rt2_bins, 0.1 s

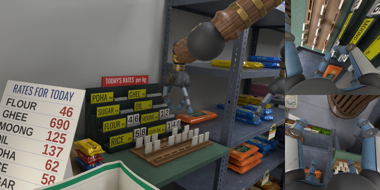R 399 79 181, 0 0 -100, 0 100 0, 195, tips 0 -110 179, 109 0 179, 0 109 179, -109 0 179. L 632 467 164, 1 0 -100, -13 99 0, 16, tips 0 18 178, 146 0 158, 0 -18 179, -144 0 160. Base. Camera -397 847 436, 96 -20 -20, -19 -98 7

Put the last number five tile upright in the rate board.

0 128 128 128 128 128 128 0 128 128 128 128 128 128 128 128 128 128 128 128 124 128 123 128 128 94 234 128 128 128 128 128 128 128 128 128 128 128 128 128 128 128
